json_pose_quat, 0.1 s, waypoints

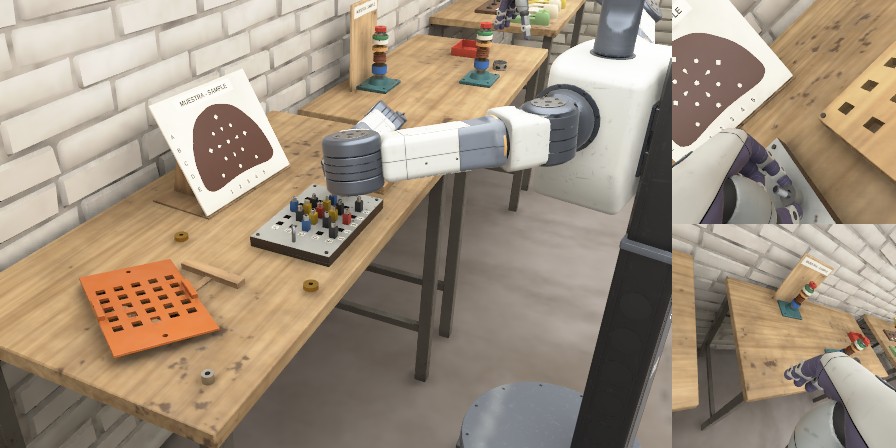R 398 -341 328, 0 0 -100, 88 -48 0, 96, tips 15 -12 123, 21 106 124, 4 106 125, -13 107 122, -28 104 102. L 533 187 41, 3 -1 -100, -100 -2 -3, 6, tips 15 -32 124, 15 -61 125, 7 -45 63, -10 -42 56, -22 -42 51. Base. Camera -302 1290 726, 53 -69 -49, -79 -61 0
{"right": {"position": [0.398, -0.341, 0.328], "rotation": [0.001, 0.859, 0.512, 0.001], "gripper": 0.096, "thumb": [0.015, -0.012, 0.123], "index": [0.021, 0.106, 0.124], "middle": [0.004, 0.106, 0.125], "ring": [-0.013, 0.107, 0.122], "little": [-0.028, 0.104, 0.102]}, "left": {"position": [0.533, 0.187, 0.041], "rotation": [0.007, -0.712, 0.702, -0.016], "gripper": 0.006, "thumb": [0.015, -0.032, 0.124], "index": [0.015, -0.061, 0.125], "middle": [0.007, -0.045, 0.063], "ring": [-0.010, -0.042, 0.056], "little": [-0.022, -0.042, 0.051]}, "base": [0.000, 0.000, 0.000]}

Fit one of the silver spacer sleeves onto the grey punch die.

{"right": {"position": [0.398, -0.340, 0.328]}, "left": {"position": [0.533, 0.188, 0.042], "gripper": 0.014, "thumb": [0.015, -0.026, 0.124], "index": [0.015, -0.067, 0.125], "ring": [-0.010, -0.041, 0.056]}}
